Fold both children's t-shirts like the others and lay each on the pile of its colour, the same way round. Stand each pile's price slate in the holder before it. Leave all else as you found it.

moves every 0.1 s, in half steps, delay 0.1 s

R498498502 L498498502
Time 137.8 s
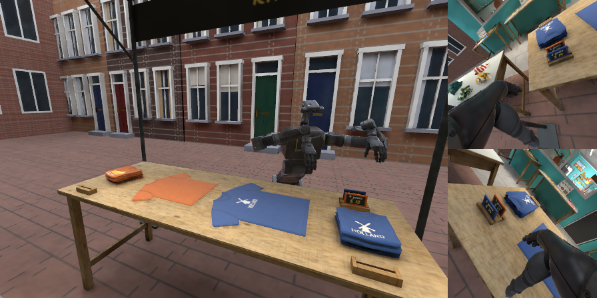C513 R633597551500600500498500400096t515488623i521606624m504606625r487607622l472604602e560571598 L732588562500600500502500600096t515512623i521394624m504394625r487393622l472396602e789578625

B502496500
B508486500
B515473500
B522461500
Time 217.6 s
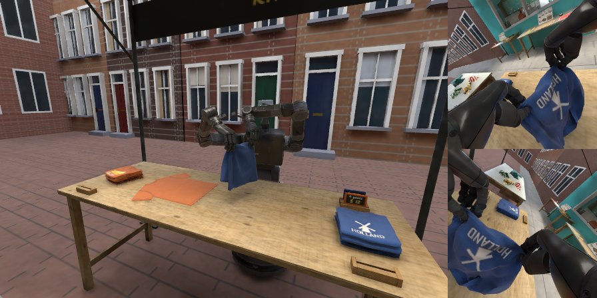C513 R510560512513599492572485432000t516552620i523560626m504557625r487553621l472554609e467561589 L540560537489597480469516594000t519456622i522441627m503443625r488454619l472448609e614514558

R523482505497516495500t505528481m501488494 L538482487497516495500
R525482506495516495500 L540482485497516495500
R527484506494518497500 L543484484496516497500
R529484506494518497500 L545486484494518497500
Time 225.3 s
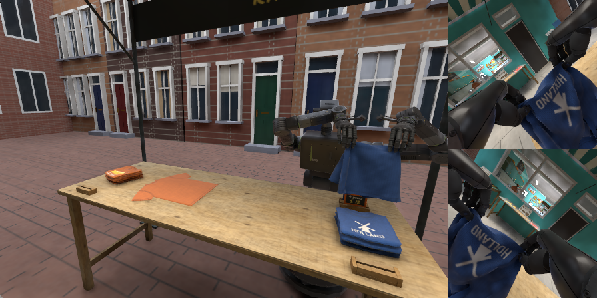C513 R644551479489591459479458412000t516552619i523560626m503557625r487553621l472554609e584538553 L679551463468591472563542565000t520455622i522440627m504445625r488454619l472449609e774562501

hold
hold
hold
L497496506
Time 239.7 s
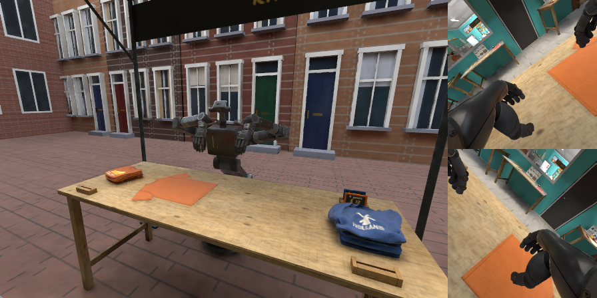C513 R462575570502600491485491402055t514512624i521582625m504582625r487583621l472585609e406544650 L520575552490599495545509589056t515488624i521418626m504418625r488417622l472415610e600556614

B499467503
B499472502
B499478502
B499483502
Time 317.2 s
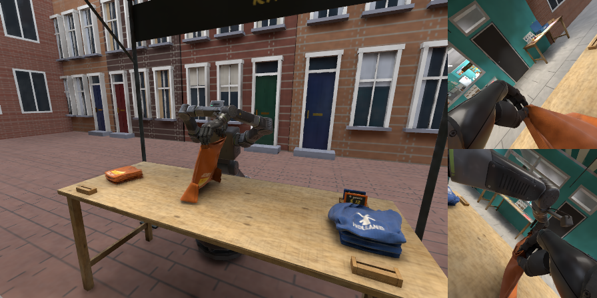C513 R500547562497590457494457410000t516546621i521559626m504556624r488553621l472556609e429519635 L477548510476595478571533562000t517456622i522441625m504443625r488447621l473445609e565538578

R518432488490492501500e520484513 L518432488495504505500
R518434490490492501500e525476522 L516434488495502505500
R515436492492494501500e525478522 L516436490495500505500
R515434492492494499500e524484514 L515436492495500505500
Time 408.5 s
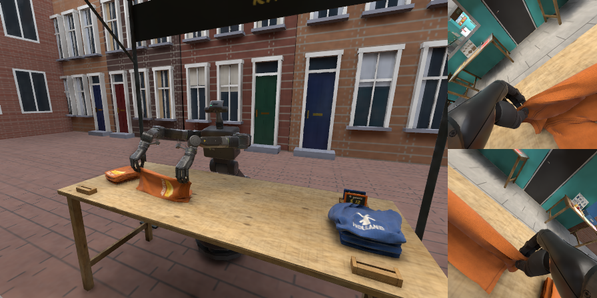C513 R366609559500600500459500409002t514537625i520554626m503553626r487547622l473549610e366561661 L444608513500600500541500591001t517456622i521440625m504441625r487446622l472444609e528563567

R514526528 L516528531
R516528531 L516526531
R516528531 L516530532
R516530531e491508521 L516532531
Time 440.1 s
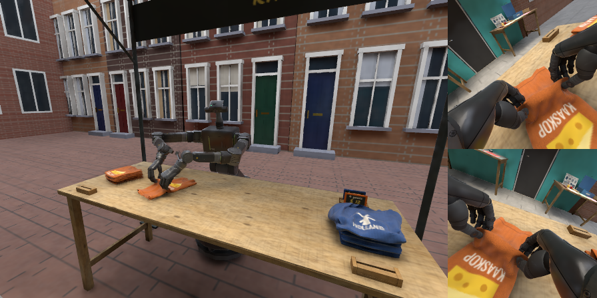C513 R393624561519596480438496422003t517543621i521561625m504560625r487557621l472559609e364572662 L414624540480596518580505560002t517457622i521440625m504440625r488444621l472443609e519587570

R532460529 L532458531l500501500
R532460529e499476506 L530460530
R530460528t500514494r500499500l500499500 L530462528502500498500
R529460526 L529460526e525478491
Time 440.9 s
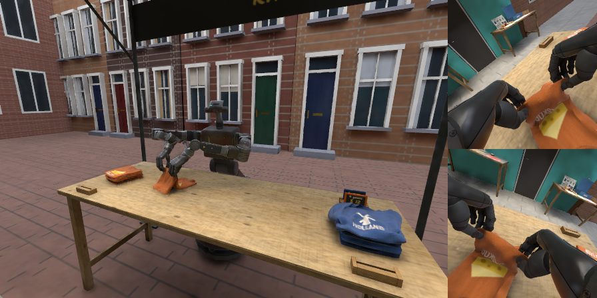C513 R404608572519596480438496422003t517543622i522561625m504560625r488556621l472558609e363564665 L425608551481596519579504561002t517457622i521440625m504441625r488445621l472444609e531580566

R520470519 L522470519t501485494
R518472517i499488496 L518472517
R516476514 L516476516
R511486510 Li500513496r500501500
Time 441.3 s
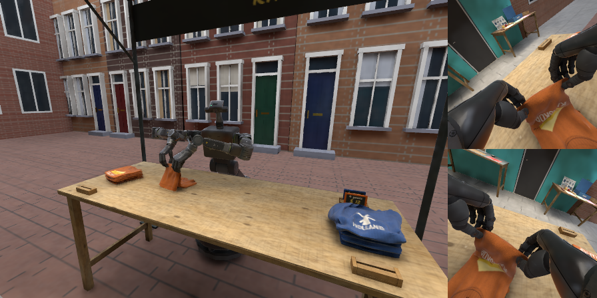C513 R408602575519596480438496422003t517543622i521561625m504560625r488556621l472558609e364562665 L428603554481596519579504561002t517457622i521440625m504440625r488445621l472444609e534577566

L505494505m500506498
R502498500
Li499513495l500501500
Lt500484493m501507497
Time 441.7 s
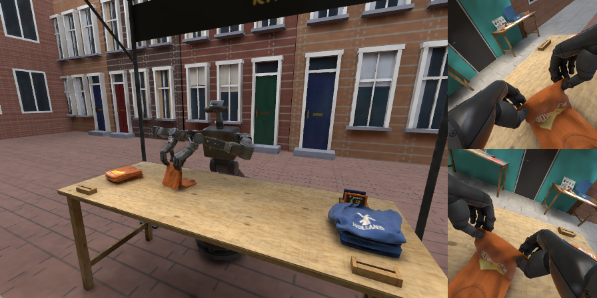C513 R409602576519596480438496422002t517543622i521561625m504560625r488556621l472558609e364562665 L429602555481596519579503561002t517457622i522440626m504441625r488446621l472444609e534577566

hold
Li499513495
L500496502
hold
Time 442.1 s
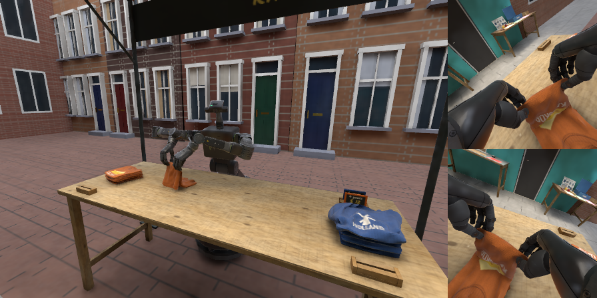C513 R409601576519596480438496422002t517543622i521561625m504560625r488556621l472558609e364562665 L429602555481596519580503561002t517457622i521440626m504441625r488446621l472445609e534577566

hold
hold
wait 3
R497500495505500497500 L497500494503500496500
R490502488509500491500 L490504488507500491500
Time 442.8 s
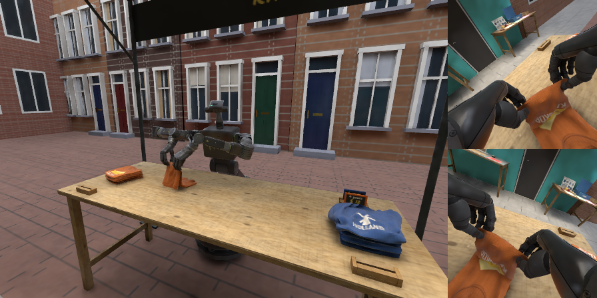C513 R409602576520596481438497422002t517543622i521561625m504560625r488556621l472558609e364562665 L429602555482596520580502561002t517457622i521440626m504441625r488446621l472445609e533577566

R484506484512500488500 L484506484512500488500
R482508481514500486500m500494498 L482508483514500488500
R480510481512502490500 L482508481512500490500
R482510481507500493500 L482512481507500491500
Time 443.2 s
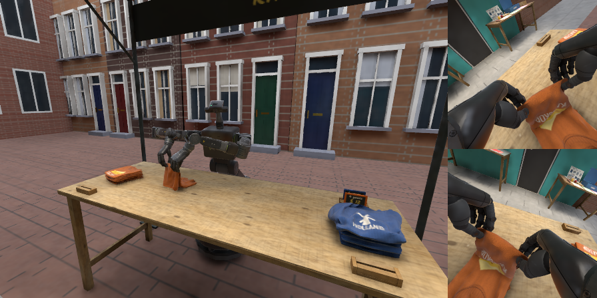C513 R405603572528596489438509422002t517543622i521561625m504560625r488556621l472558609e364563663 L426603552489596528579492560002t517457622i521440626m504441625r488446621l472445609e525576567

R482514481503500496500r500499500l500499500e503504490 L480516481
R480518481 L480518481
R478520481 L481520479
R478522481 L481522479
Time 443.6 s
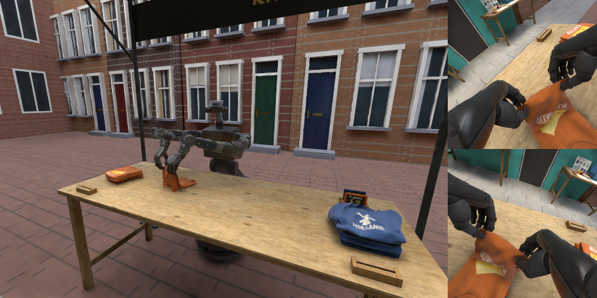C513 R401607568530595491438512423002t517543622i521561625m503560625r488555621l472557609e365564662 L421607548492595530579487560002t517458622i521440625m504441625r488446621l472445609e518576569

R481524479 L481524479
R481526479498500502500 L480524481497498504500
R480526481497500504500 L481526479495498505500
R480526481495500505500 L482528481495500505500
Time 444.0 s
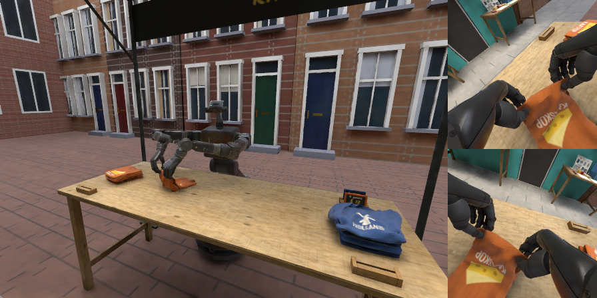C513 R396613564530595491438512422002t517543622i521561625m503560625r488555621l472557609e365567660 L417612543491595529579489560002t517458622i521440625m504441625r488446621l472445609e513579570

R482526481493500507500 L482528481495500505500
R482528481493502507500 L482526481493500507500
R484526484493502505500 L482526481493500507500
R484526484495500505500 L484526484493500505500
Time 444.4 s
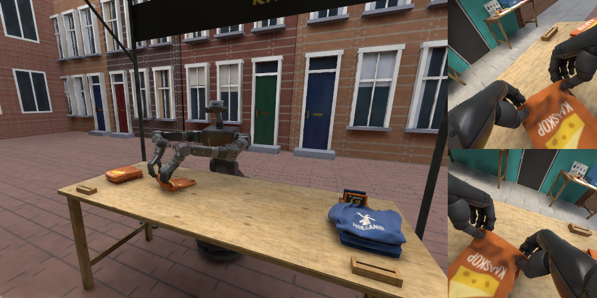C513 R392619559525596487437506422002t517543622i521561625m503560625r488555621l472557609e365571659 L412619538487596525579495561002t517457622i521440626m504441625r488446621l472445609e509582572

R482524483495500505500e503508492 L484524484495500505500
R484524484495500505500 L484522484495500505500
R484520484495500505500 L486522484495500505500
R488520484495500505500 L486520486495500505500
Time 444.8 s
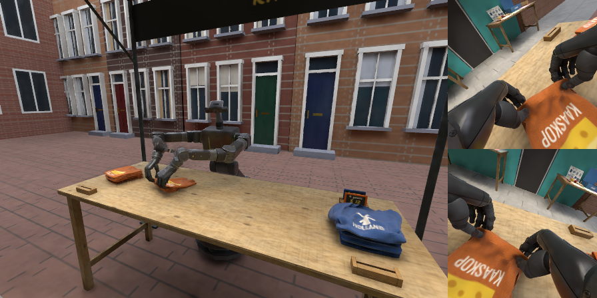C513 R388624556522596484437502422002t517543622i521561625m503560625r488555621l472557609e366573658 L408624535484596522580499560002t517457622i521440626m504441625r488446621l472445609e505585574

R486516486495500505500 L486516486495498505500
R488516488495500505500 L488514488495498505500
R488514488495500503500 L491514489495500503500e478498511
R491510489495500503500 L493512491497500504500e478494511
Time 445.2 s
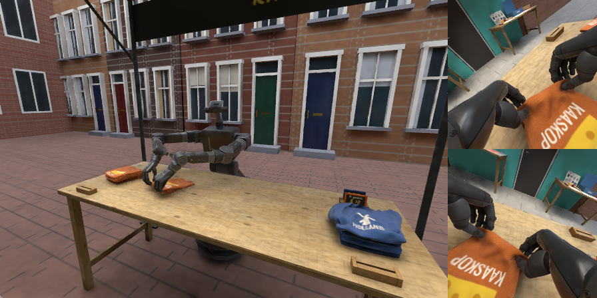C513 R385628553519596481437497422002t517543622i521561625m503560625r488555621l472557609e366575657 L405628532481596519579503561002t517457622i521440626m504441625r488446621l472445609e501586576

R495506493t500509497i499491497m501495498r500502500l500502500 L495506491t500490496i499510497m500505498r500499501l500498500e480492511
R497502495t499497500i500497499m501500499r500506500l500506500 L497502495t499501500i499504499m500501499r500495501l500495500e480494511
R497500495t498488502i500503500m500504500r500510500l500508500 L497498495t498512502i500496500m500495500r500490500l500493500e478492511
R497496494t498489502i500501500m500503500r500506500 L497496495t498510502i500499500m500498500r500494500l500494500e476490515
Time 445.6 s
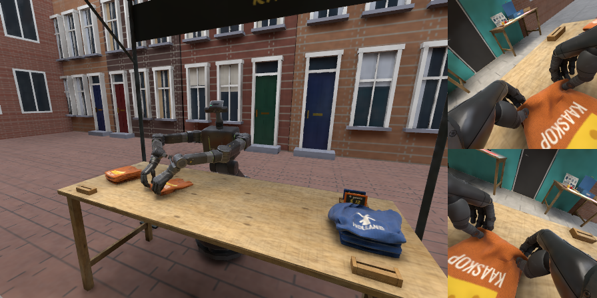C513 R383630551518596480438495422005t517540622i521561625m504560625r488558621l472560609e367576656 L403630530480596519579504561004t517459623i521440626m504441625r488443622l472441609e498584578

R497496494t498484502i500508500m500508500r500508500l500509500 L495496495t498515502i500492500m500493501r500492500l500492500
R495496495t499493501i500503500m500503500r500503500l500504500 L497496495t499505501i500498500m500498500r500498500l500496500
R495496495t500492500i500507500m500507500r500507500l500507500 L496494497t500507500i500494500m500494500r500493500l500492500
R495490495t500499500i500502500m500502500r500503500l500502500 L498490498t500500499i500499500m500499500r500499500l500498500
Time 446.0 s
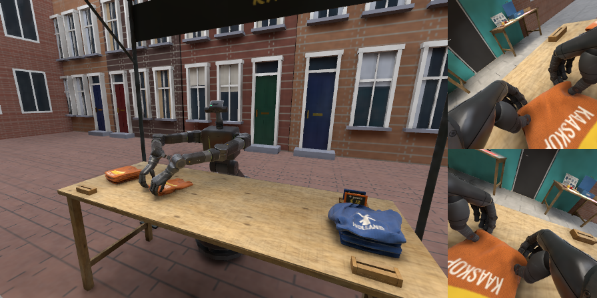C513 R382630550518596480437495422025t514526624i521566625m504566625r487566621l472569609e367576655 L402630528480596519579504561022t515472625i521435626m504435625r488435622l472434609e492582582

R497484495t500494500i500507500m500507500r500507500l500507500 L498484498t500505500i500494500m500494500r500494500l500493500
R497480495t500498500i500503500m500502500r500503500l500503500 L500482500t500501500i500499500m500499500r500499500l500499500e452474540
R500472498t500493500i500507500m500507500r500507500l500507500 L501474504t500506500i500494500m500494500r500493500l500494500e477480519
R502466502t501498500i500502500m500502500r500502500l500502500 L505466505t500502500i500499500m500499500r500498500l500499500e505486497
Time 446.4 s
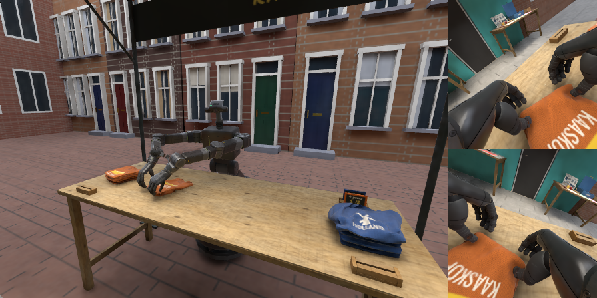C513 R380627548518596480438495422035t514522624i521572625m504572625r487573621l472574609e367575654 L400627527480596519579505561030t515475625i521431626m504431625r488431622l472428609e485578588

R507458505t501493500i500507500m500507500r500507500l501506500 L510456503498500500500t500507500i500493500m500493500r500493500l500494500e539496465
R511458508t500493500i500507500m500507500r500506500l501507500 L515458508t500510500i500490500m500490500r500490500l501492500e553500455
R511458510t500499500i500501500m500501500r500501500l500501500 L518460513t501500500i500499500m500499500r500500499l501500500
R514454514t500496500i500503500m500503500r500504500l500504500 L520452517t501502500i500498500m500498500r500498500l500497500
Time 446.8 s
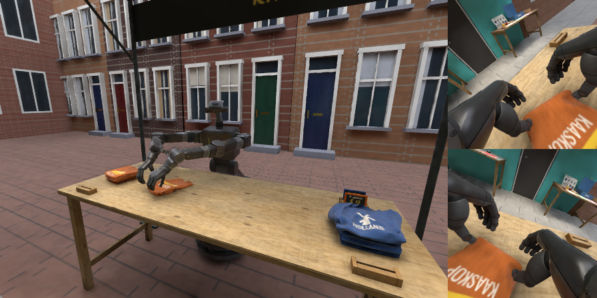C513 R382618549518596480437495422050t515514624i521580625m504580625r487580621l473582609e367571656 L402618528480596518579505561047t515484625i521422626m504422626r488421622l473421610e494577580

R521454523t500499500i500501500m500501500r500501500l500501500 L525452524e555482465
R532454531t500495500i500505500m500505500r500505500l500505500 L534456531t500508500i500492500m500492500r500492500l500494500e566480465
R539458538t500499500i500501500m500501500r500501500l500501500 L541460538t500501500i500500499m500500499r500499500l500500499
R545466541t500496500i500503500m500503500r500503500l500503500 L545466543t500505500i500496500m500496500r500496500l500496500
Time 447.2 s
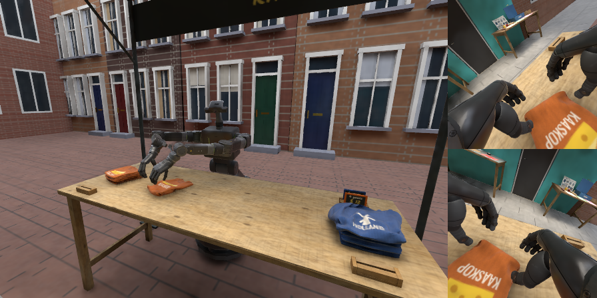C513 R387610555518596479437495422055t515512624i521582625m504582625r487583621l472585609e365567659 L408610534480596518579505561052t515487625i521419626m504419625r488419622l473418609e508573572

R547476543e494484517 L546476545t500504500i500496500m500496500r500497500l500496500
R547482543 L548484545i500495500r500496500l500495500
R547488543 L546488545
R547492543 L546490545l500499500e556492488
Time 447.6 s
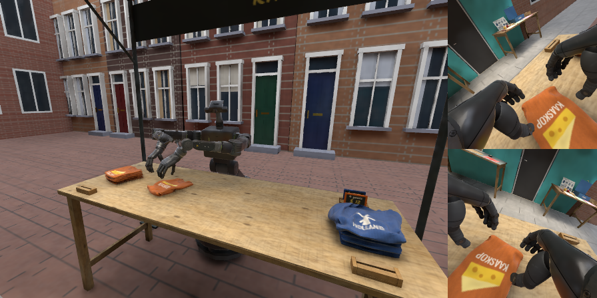C513 R395606563518596479437495422059t515509624i521584625m504584625r487584621l472587609e364565663 L416607541480596518579505561059t515490625i521416625m504416625r488416622l472414609e522572568

R548494545 L548492545e554490489
R550494545 L548494547e553494493
R548496545 L548496547e549498495
R534496533 L534496533
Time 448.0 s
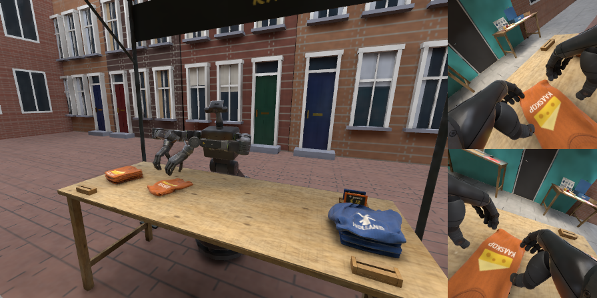C513 R404606572518596479437495422059t515509624i521584625m504584625r487584621l472587609e363563665 L425605551480596518579505561060t515490625i521416625m504415625r488416622l472413609e534570566

hold
hold
hold
hold
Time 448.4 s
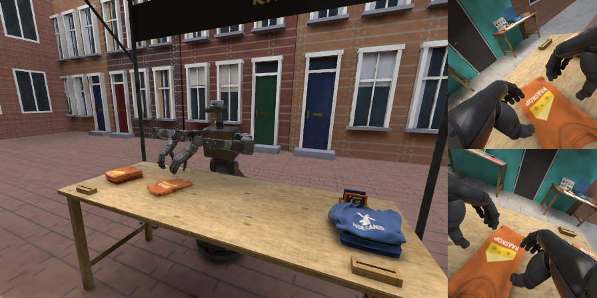C513 R407606575518596480437495422059t515509624i521584625m504584625r487584621l472587609e363563665 L428606553480596518579505561060t515491625i521416625m504415625r488416622l472413609e535570566

R512502514500498500500 L514502516
R522508527t500501500l500499500 L524508530500498502500i500501500
R529516536500496500500 L533516539500496502500m500501500
R531522539500494500500i500499500m500499500r500499500 L534520543500494500500m500501500r500501500l500501500
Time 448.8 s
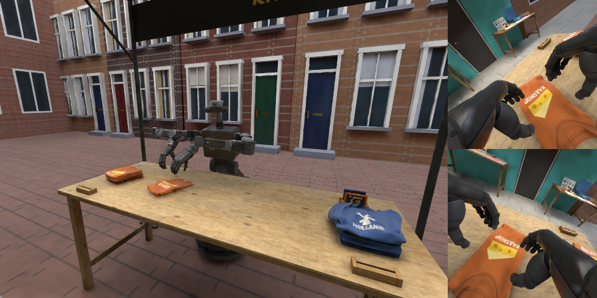C513 R410607579518596480439495421059t515510624i521584625m504584625r487584621l472586609e363564667 L431607558479596518578506562060t515491625i521416625m504415625r488416622l472413609e540571566

R531530539500494502500 L536528543500494500500t500495500i500502500
R529534538500494502500t500501500m501500500l500499500e497510508 L534534543500494500500t500499500i500501500m500501500l500501500e530510500
R528536534500494500500m500499500 L531538539500496500500t500496500i500503500m500502500
R524540530500494500500i500499500r500499500 L526540534500496500500t500501500i500501500m500501500r500501500l500501500
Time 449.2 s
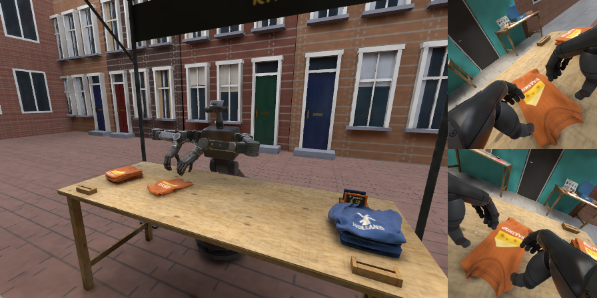C513 R415614586518596480442494419058t515510624i521583625m504583625r487584621l472585609e362567668 L437613566478596517576506565056t515488625i521418625m504417625r488416622l472415609e546574566

R517544525500494500500 L520544527500494500500i499500500
R512544518500494500500 L515546522i500499500
R508544513500496500500 L512546518500496500500
R507544509 L508546513
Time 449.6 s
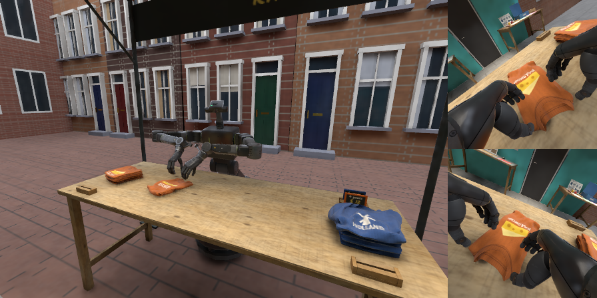C513 R419623590519596481445494417057t515511624i521582625m504583625r487583621l472585609e361572669 L441623571478596516574506567056t515489625i521418625m504417625r488417622l472416609e549579566

R505542507498498502500e500518498 L507542509500498502500
R503534505 L505536505
R502520502 L504522503e500508500
hold
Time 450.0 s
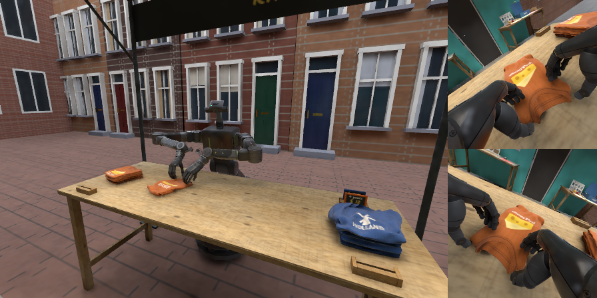C513 R419631591519596480446493416057t515511624i521582625m504583625r487583621l472585609e361576669 L442632572477596515573507568056t515489625i521418625m504417625r488417622l472416609e549584566

L500498502498500500500
hold
hold
hold
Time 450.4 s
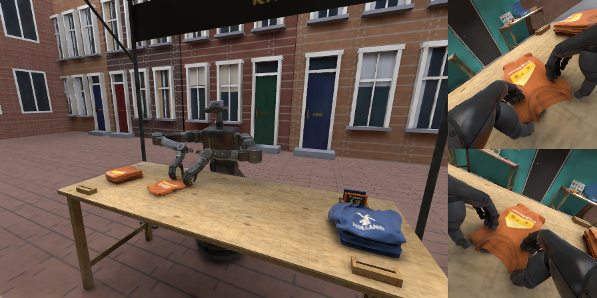C513 R419631591519596480446493416057t515511624i521582625m504583625r487583621l472585609e361576669 L442632572477596515573507568056t515489625i521418625m504417625r488417622l472416609e549583566

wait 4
R502502502 L502502502
R502506500 L502506502
R502510500 L500510502
R504512501 L500510502
R504512501 L500512502
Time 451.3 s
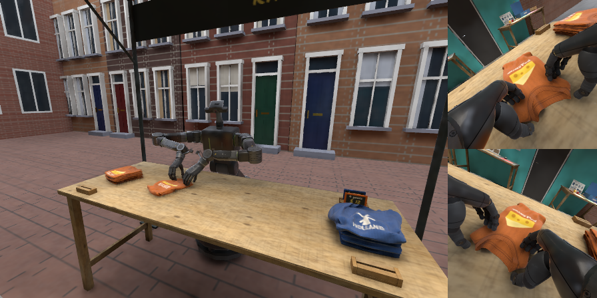C513 R419633591519596480446493416057t515511624i521582625m504583625r487583621l472585609e361577669 L441633572477596515573507568056t515489625i521418625m504417625r488417622l472416609e549585566

R502510500 L502510502
R502508500
L502504500
R502504502
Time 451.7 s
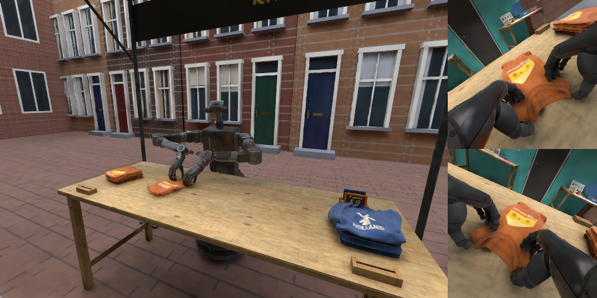C513 R419634590518596479446492416057t515511624i521582625m504582625r487582621l472585609e361578668 L441634572477596514573508568056t515488625i521418625m504417625r488417622l472416609e549585566

Rt500501500m500500501
hold
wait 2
Rt500504500i500497500m500496501r500497500l500496500 L502502500t500496500i500503500m500504500r500503500l500503500
R500504500t500506500m500499500r500495500l500494500 L500502498t500495500m500501500r500506500l500506500
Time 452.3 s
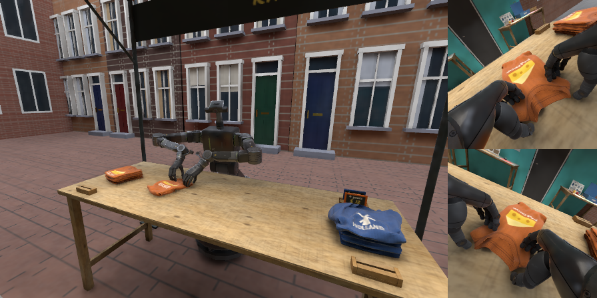C513 R419634590518596479446492416053t515513624i521581625m504582625r487581621l472582609e361578669 L441634572477596514573508568054t515488625i521419625m504419625r488418622l472417610e548585566

R498502498t500512499i500494500m500497500r500495500 L498502498t500488499i500506500m500503500
R499502496t501519497i500490499m500495499r500495500l500496500 L498502498t501481497i500510499m500505499r500506500l500504500
Rt501522496i500487499m500493500r500495500l500496500 L498502498t501483497i500510499m500506500r500506500l500504500
R500502498t501518496i500488498m500492500r500494500l500495500 L498502498t501482496i500512498m500508499r500507500l500506500
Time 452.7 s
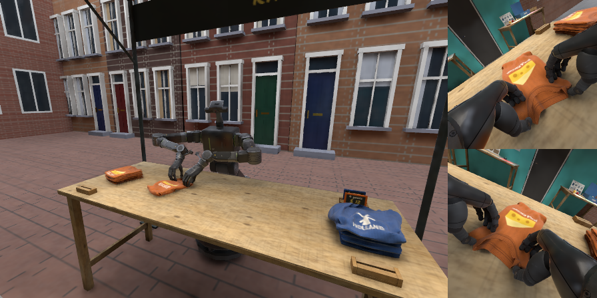C513 R419634589518596479446492416029t516530622i521571625m504577624r487576621l472577609e361578668 L440634571477596514573508568030t516471622i521429625m504423624r488423622l472423609e548585566

R500502498t501512497i500491499m500491500r500493500l500494500 L498502498t501486496i500510498m500509499r499508500l500507500
R499502496t501508498i500493499m500491500r500493500l500493500 L498502498t500489497i500509498m500509499r499508500l500507500
R499504496t500506499i500494499m500492500r500494500l500493500 L498504498t500493498i500506499m500507499r500508500l500506500
Rt500505499i500494499m500493500r500495500l500494500 L498504498i500505500m500506500r500506500l500505500
